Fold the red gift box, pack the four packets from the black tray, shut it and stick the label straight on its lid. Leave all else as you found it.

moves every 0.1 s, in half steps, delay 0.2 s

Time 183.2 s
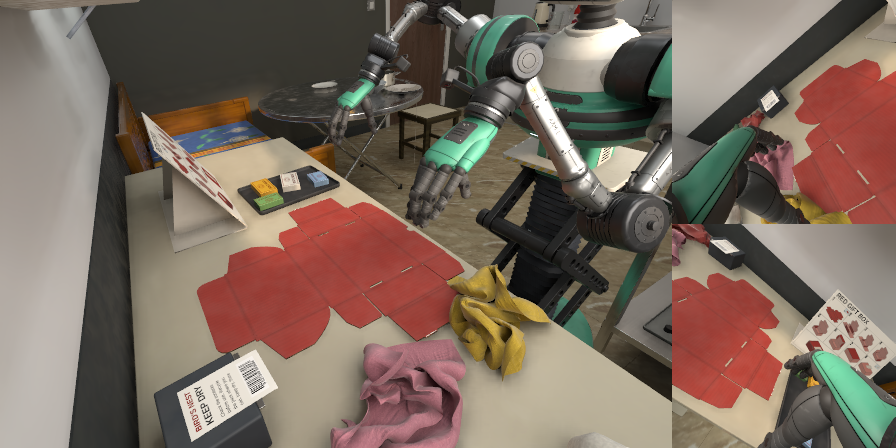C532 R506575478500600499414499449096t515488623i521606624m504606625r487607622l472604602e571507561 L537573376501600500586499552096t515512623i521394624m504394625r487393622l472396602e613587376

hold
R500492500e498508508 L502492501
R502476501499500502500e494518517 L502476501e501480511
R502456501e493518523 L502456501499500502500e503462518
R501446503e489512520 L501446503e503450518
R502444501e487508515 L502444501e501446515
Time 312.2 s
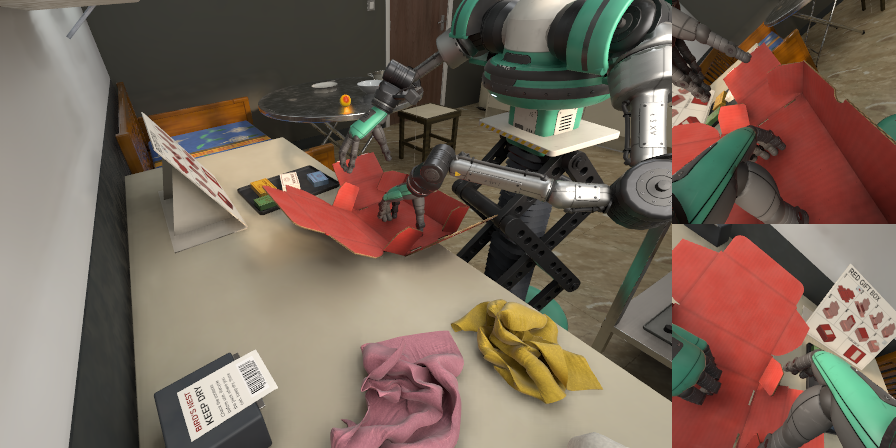C532 R512591466505600504406506468096t515488623i521602626m504606625r487607622l472604602e544564554 L533620435501600499555499417083t515503625i521404626m504404625r488403622l472404607e617574373

hold
hold
hold
L500502500
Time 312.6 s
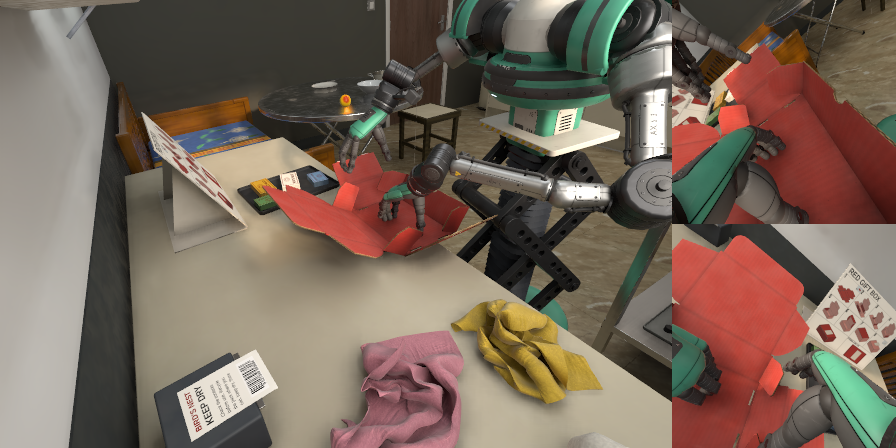C532 R512591466505600504406506468096t515488623i521602626m504606625r487607622l472604602e544564554 L533620435501600499555499417083t515503625i521404626m504404625r488403622l472404607e617574373

L500508500
L500512500
L501516498
L501518498
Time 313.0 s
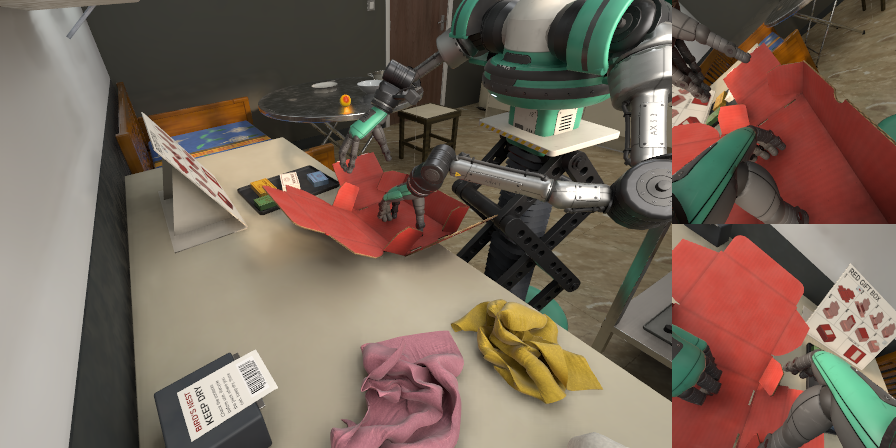C532 R512591466505600504406506468096t515488623i521602626m504606625r487607622l472604602e544564554 L533621435500600500555500417083t515503625i521404626m504405625r488403622l472404607e617575373

L503518499m499498501
Lt500499500
Lm499497502
Lt500498500
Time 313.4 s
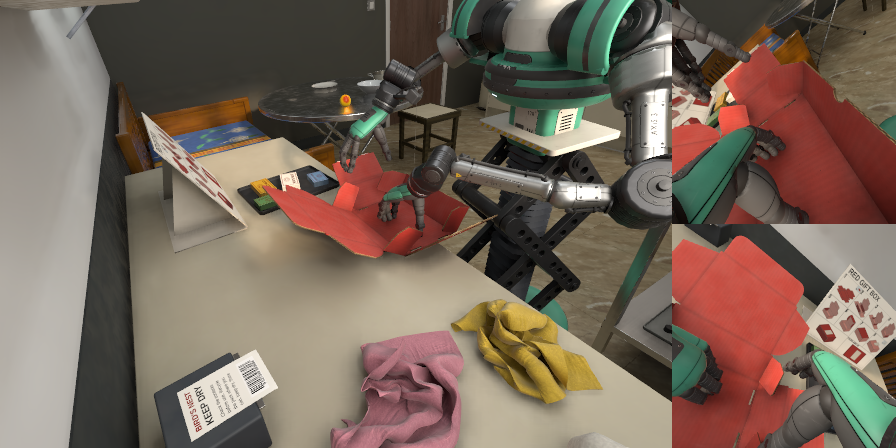C532 R512591466505600504406506468096t515488623i521602626m504606625r487607622l472604602e544564554 L533621435499600500555500417083t515504624i521404626m504406624r488403622l472404607e617575373

Lm499496502
hold
Rt500499500i500506498 Lm499495502
Rt500493497i500512495m500505498r500502499 Lt501497501
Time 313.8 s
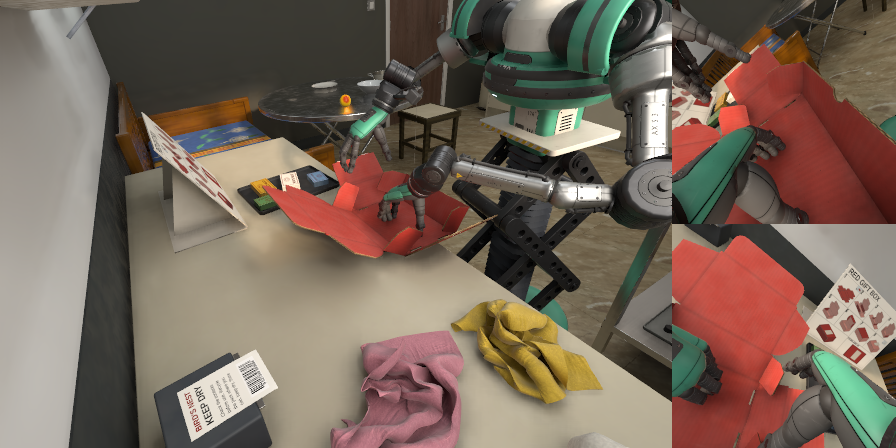C532 R512591466505600504406506468096t515488623i521602626m504606625r487607622l472604602e544564554 L533621435499600500555501417083t515504624i521404626m504406625r488403622l472404607e618575373

Rt500485492i500519490m500511493r500509495l500505497
Rt502481488i500519488m500519487r500515491l499509494 L501520498m500494502
Rt500484487i500518486m500518486r500515489l498516486
Rt504490491r500514488l498516485 Lm499493501
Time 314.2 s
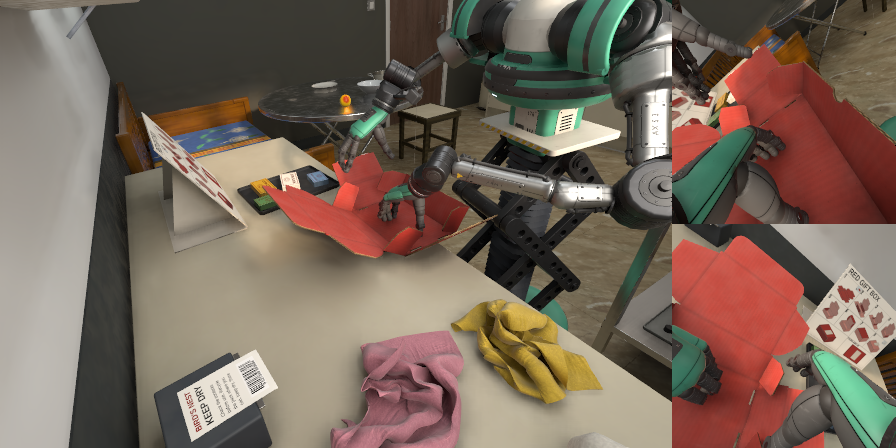C532 R512591466505600504406506468096t515477618i521615620m504614621r487613619l472607601e544564554 L533621435499600501555501417083t515503624i521404626m504406625r488403622l472404607e618575373

Rt500495495i500506494m500506495r500509492 Lt500497500
Rt499498498r500506495
Ri500501499l499503497 Lt500496500m499492501
R494512490498506499500
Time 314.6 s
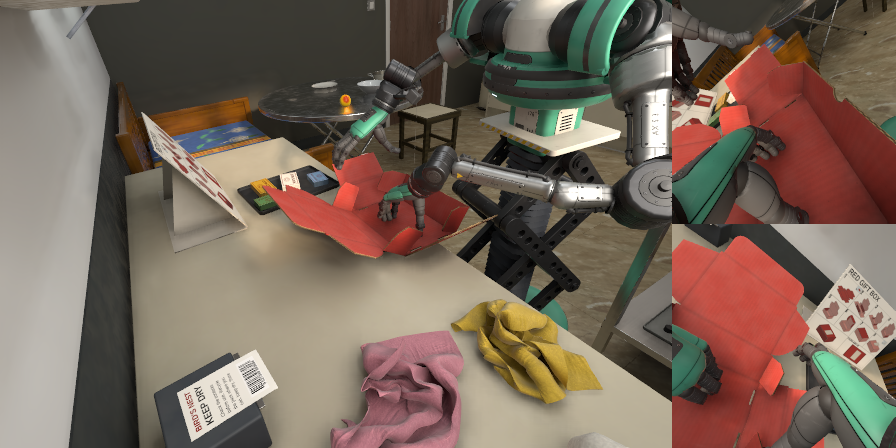C532 R513591466505600504406506468096t517464607i521629608m504630608r487629606l470623586e544564554 L533621435499600501555501417083t515503624i521404626m504406625r488403622l472404607e618575373

R486530475492516498500t499500500 L503522499
R479546462489522499500e504518471
R476550459487524498500 Lm498492501
R487548469489520499500 L501520498m498492501
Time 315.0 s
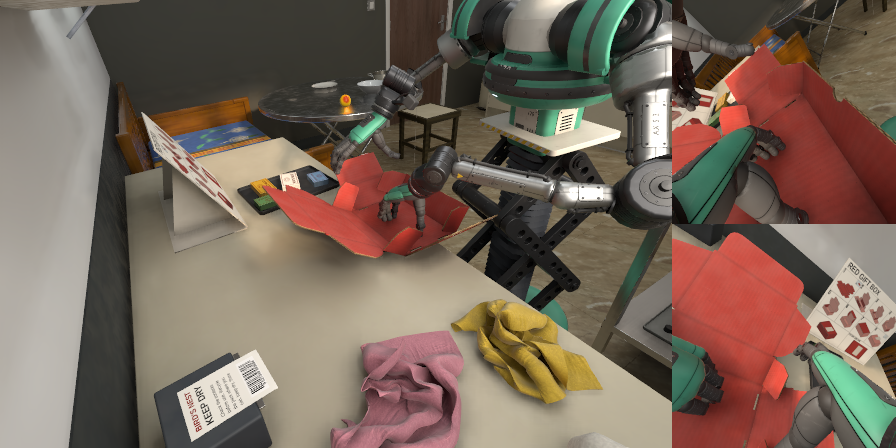C532 R511595462506600500403506475096t515464606i521630607m504630608r487631604l469625583e545565551 L533621435499600501555501417083t515503624i521404626m504405625r488403622l472404607e618575373

R506550485491516500500 Lm498491501
R519538498494510499500
R525522508 Lt500496501
R524504515499502497500 L500520500
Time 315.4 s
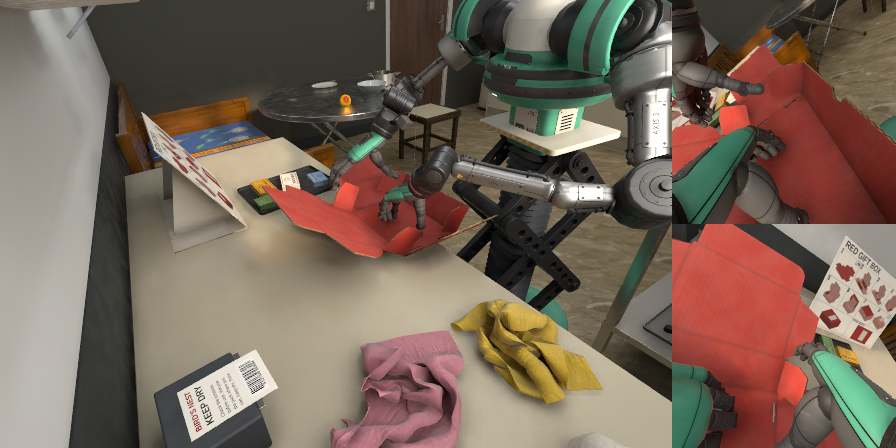C532 R510605457506600492401505487096t515464607i521630607m504630608r487631604l469625583e547570546 L533621435499600501555501417083t515502624i521404626m504405625r488403622l472404607e618574373

R528498516
R528496516502500496500
R528500516m500497502
R528502516500500496500 Lm499491501
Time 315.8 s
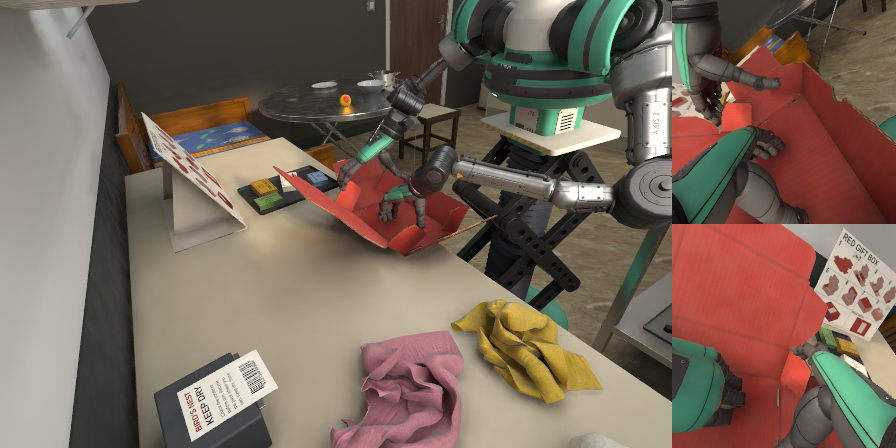C532 R517605459507599491401506489096t515464607i521630607m504633607r487631604l469625583e549572549 L533621435499600500555501417083t515502624i521404626m504405625r488403622l472404607e618574373

R528504515500500496500m500496503
R529508513501498494500 Lt501497501
R529510508m500495503 Lm498490501
R530514507501496494500e505500512 Lm498490500
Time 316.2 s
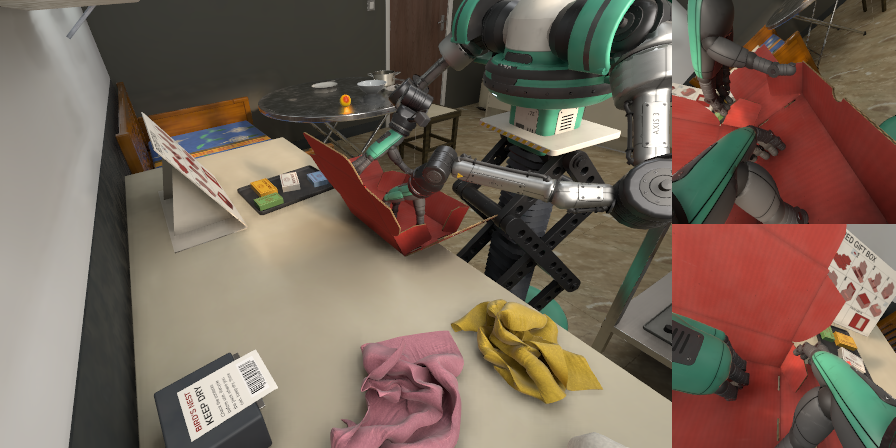C532 R522605462508599492401507489096t515464607i521630607m504633607r487631604l469625583e552572553 L533621435499600500555501417083t515502624i521404626m504405625r488403622l472404607e618574373

R530518507501494494500m500494503
R523518507
Lt500499500m500495500
Rm499496503 Lt500495500i500502500m500501500
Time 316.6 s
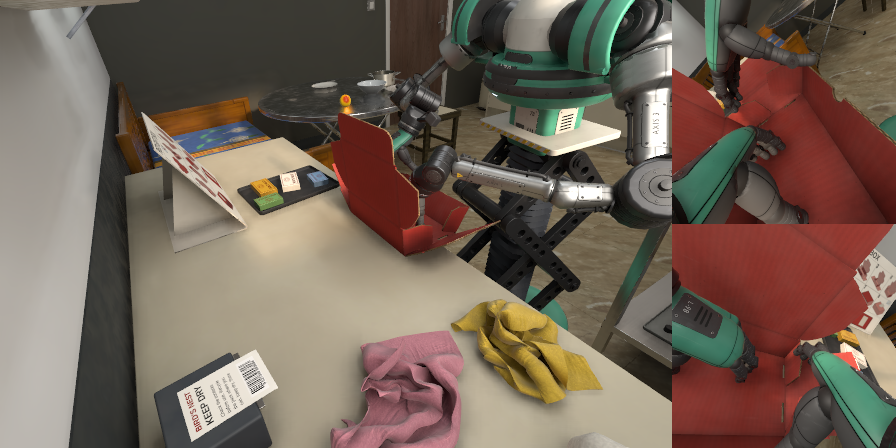C532 R529607464509599492401508486096t515464607i521630607m504631607r487631604l469625583e553572555 L533621435499600500555501417083t515502625i521404626m503403625r488403622l472404607e618574373

Lt500492501i500504501m501504501
hold
R498512504501492498500 Lt500493501i500502500
R499520511500482504500m500497503 Lt500494501
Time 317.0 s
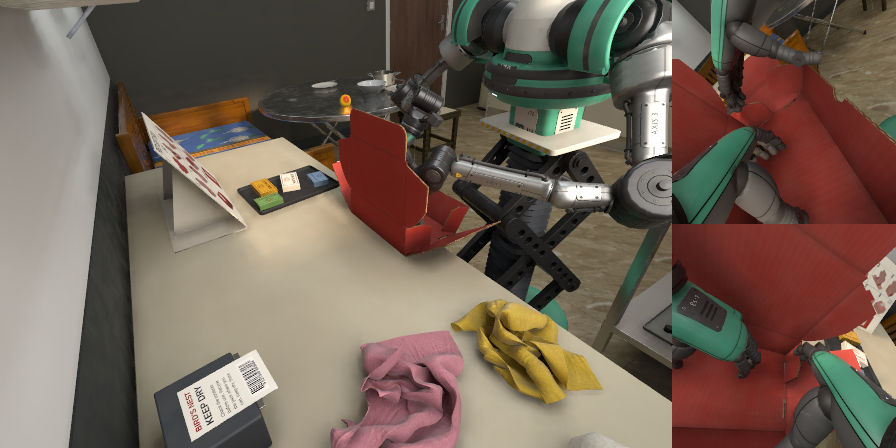C532 R530607464509599492401508486096t515464607i521630607m504630608r487631604l469625583e554573556 L533621435499600500555500417083t515503624i521405626m504403625r488403622l472404607e617575373

R498526517498476508500 Lt500493501i500502500
R498526517496478512500 L503522499t500494500
R497526510495486513500 Lt500495500i500501500
R498526499495496513500 Lm500502501
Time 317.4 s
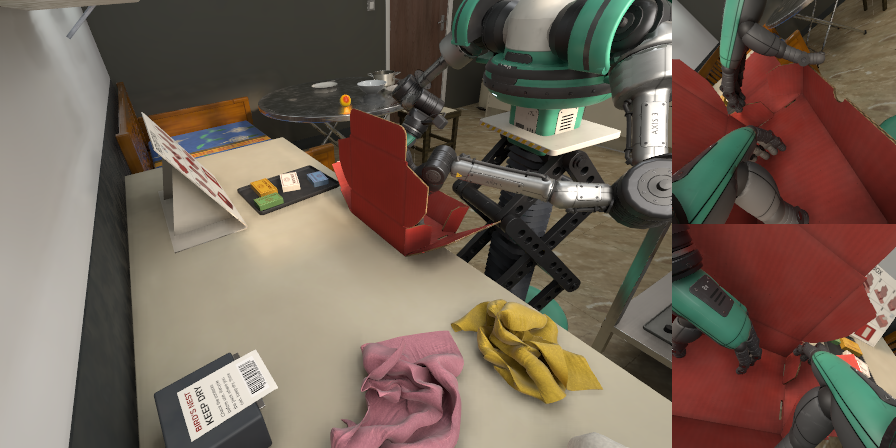C532 R530609467502600491403500474096t515464607i521630607m503630608r487631604l469625583e555571561 L533621435499600500556501417083t515503625i521406626m504403625r488403622l472404607e617575374

R498522490497508510500 Lt500496501i500499500
R497516483500522500500m501498503
R492514476501530494500 Lt500497501m500501501
R490516470501532494500 Li500499500
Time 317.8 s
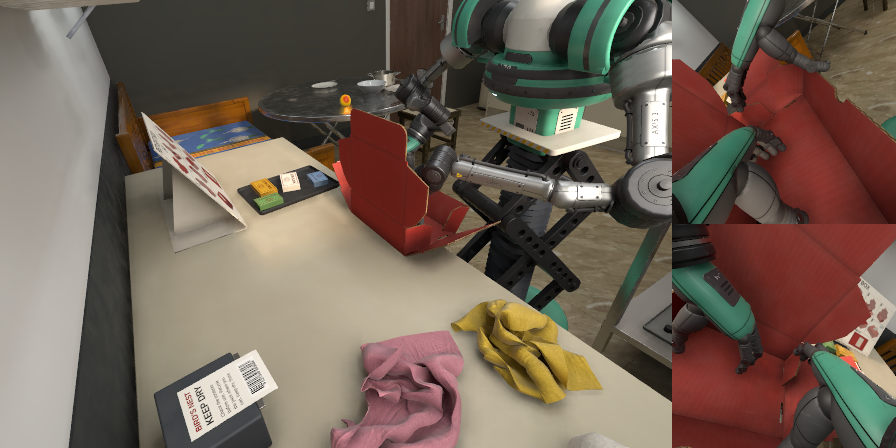C532 R530611467491599489404488474096t511463606i521630607m504630609r487631604l469625583e559572565 L533621436499600500556501417083t515503624i521407626m503404625r488403622l472404607e617575374

R490518470501534494500t507500501m500496502 L502522496
R490520470501534494500t509500501
R492520476500528496500t511500501
R495522484t512500500
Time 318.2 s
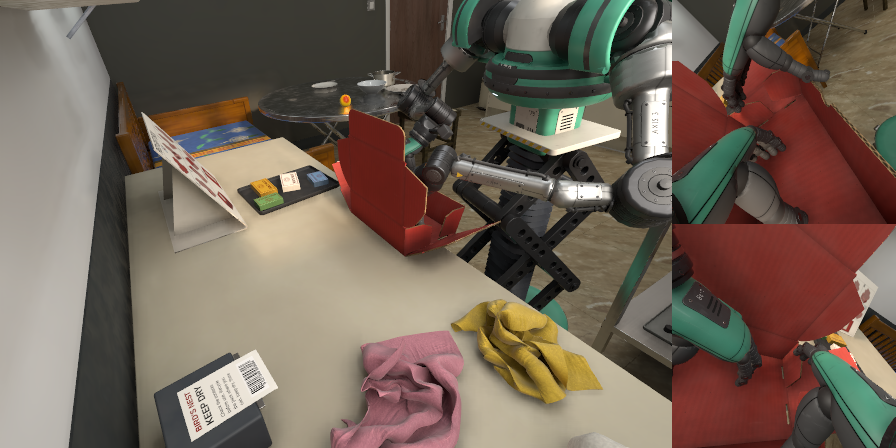C532 R530610463493599490401492493096t508464606i521630607m504631608r487631604l469625583e559578554 L533621436499600500556501417083t514503624i520406626m503404625r488403622l472404607e617575374

R496522491t513500500
R496522495503502499500t512500500
R496520495t510501500
hold
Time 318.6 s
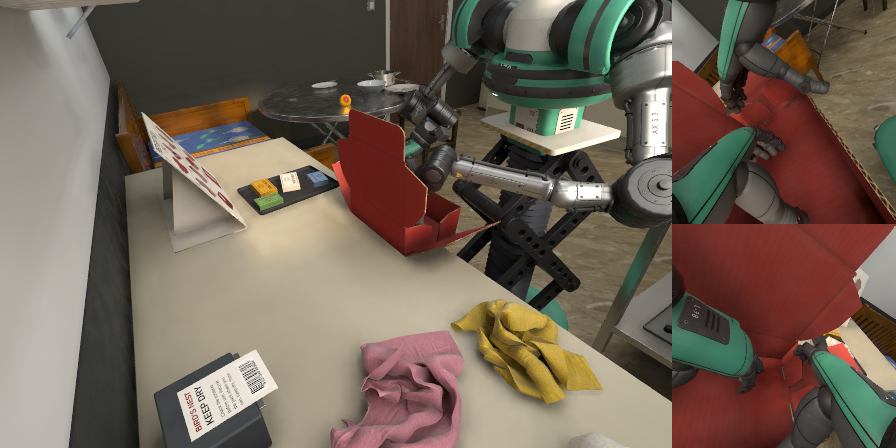C532 R529610460493599490400493504096t516463606i521630607m503631607r487631604l469625583e559580547 L533621436499600500556501417083t514503624i521406626m503404625r488403622l472404607e617575374

Rt502502501m502494505 Lt501496501
R495514497t501501501
Rt500501501m502493505
Rt499501501 Lt501495500i500501500m501502501
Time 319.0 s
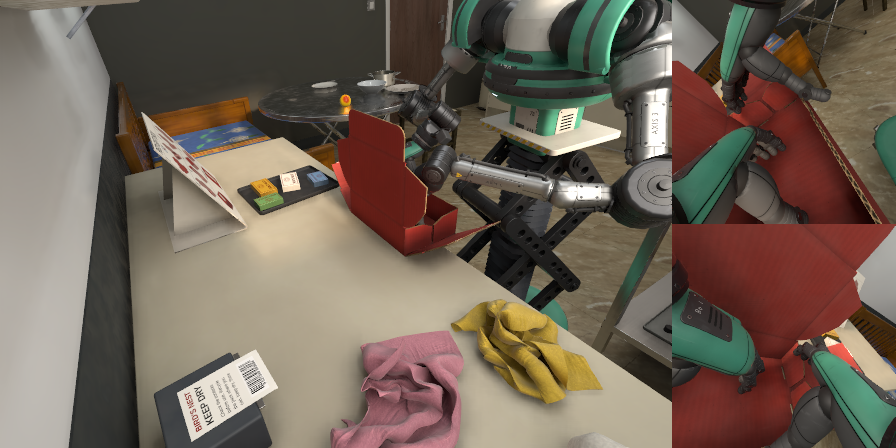C532 R529611460491599491401491505096t521463605i521630607m503632607r487631604l469625583e559581547 L533621436499600500556501417083t514503625i521406626m503403625r488403622l472404607e617575374

R495518497t498501501 Lt501493500
Rt497502502m502493505 L496502498500500500500
R495520497t496502502 L498488499499500497500t500494501l500498499
L500470500t500499500i500499500m500501500l500501501
